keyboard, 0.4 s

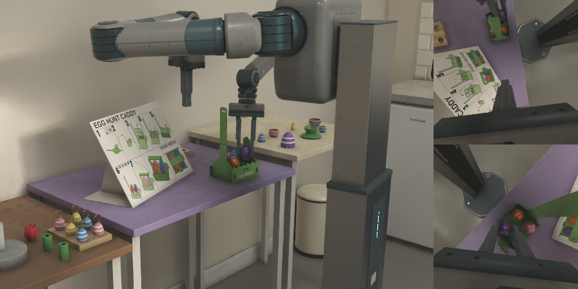R 107 554 2008, -3 97 -26, -99 0 14, 38. L -97 350 1831, 0 100 0, 70 0 -72, 0. Base. Camera 661, 0 26 97, 100 0 0

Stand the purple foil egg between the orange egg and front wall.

R> a1 f20 w1 x1
